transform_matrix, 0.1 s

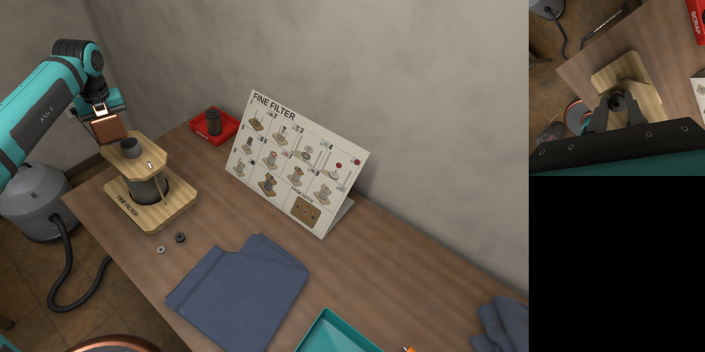R 629 275 1055, 0 0 -100, 87 -48 0, 29. Base. Camera 281 -432 1654, 56 33 -76, 52 -85 1
matrix: 0.484 0.875 0.001 0.629 0.875 -0.484 0.002 0.275 0.002 0.000 -1.000 1.055; gripper: 0.029
base: 0.000 0.000 0.000

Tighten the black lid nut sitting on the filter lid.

matrix: 0.480 0.877 -0.002 0.629 0.877 -0.480 -0.006 0.273 -0.006 0.001 -1.000 1.055; gripper: 0.000
